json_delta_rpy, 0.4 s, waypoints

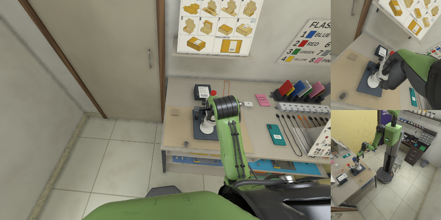R 453 -251 292, 1 -5 -100, 94 -35 2, 41, tips 14 19 124, 24 75 125, 7 75 125, -10 40 66. Base. Camera 122 -8 822, 57 -6 -82, -11 -99 0

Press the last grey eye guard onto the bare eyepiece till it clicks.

{"arm": {"position": {"x": -24.2, "y": 63.3, "z": -147.4}, "rotation": {"roll": 2.7, "pitch": 1.4, "yaw": 15.2}, "thumb": {"thumb_x": 0.2, "thumb_y": 0.7, "thumb_z": 0.0}, "index": {"index_x": 0.1, "index_y": 0.7, "index_z": 0.0}, "middle": {"middle_x": 0.0, "middle_y": -0.4, "middle_z": 0.0}, "ring": {"ring_x": 0.0, "ring_y": -0.1, "ring_z": 0.0}}}
